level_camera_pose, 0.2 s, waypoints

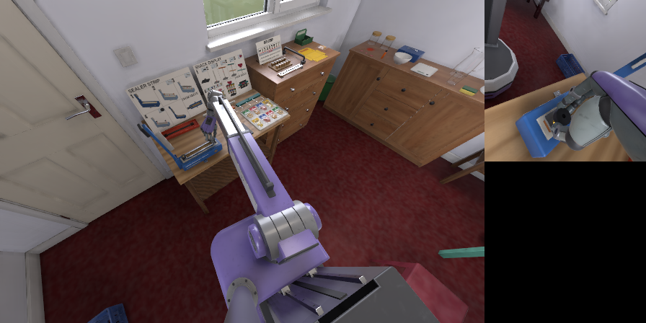R -174 730 642, 0 100 0, -41 0 -91, 21, tips 15 30 122, 23 65 123, 6 67 122, -9 30 73, -18 31 66. Base. Camera 831, 0 84 55, 100 0 0
R456682411500600500459500409021t500500500i500500500m500500500r500500500l500500500 B500500500

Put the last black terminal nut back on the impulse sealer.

R456684411500600500459500409006t501507498i500496499m500496499r500499496l501500497
